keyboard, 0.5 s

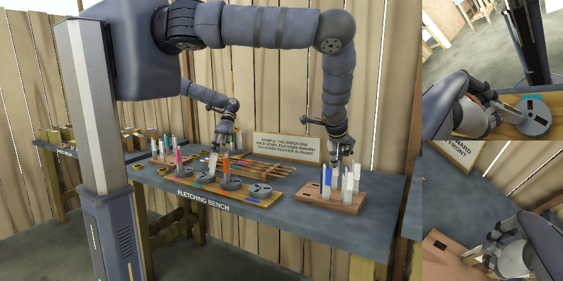R 428 338 909, 0 100 -1, 63 0 78, 6, tips 15 36 124, 24 57 125, 6 57 125, -10 42 56, -22 41 51. L 4 314 1101, -24 97 -10, 21 15 97, 6, tips 16 -36 124, 23 -58 125, 7 -57 125, -10 -43 56, -22 -42 51. Base. Camera 1221, -2 24 97, 100 6 0

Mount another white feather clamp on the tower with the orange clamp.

R> x6 L> a25 f12 s10 i3 l11 x6
